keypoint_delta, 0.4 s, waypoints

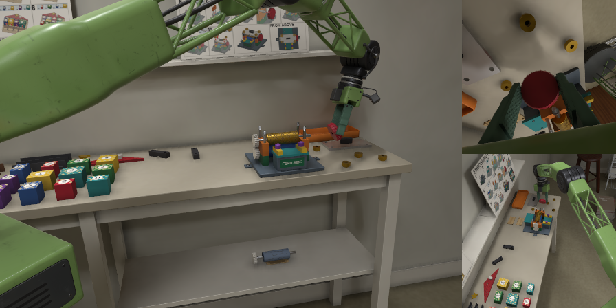R 307 304 1063, -30 94 -17, 4 -17 -98, 54. Base. Camera 382, -2 32 95, 100 5 0

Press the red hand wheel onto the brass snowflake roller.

R492521486405440500420461520 B500500500
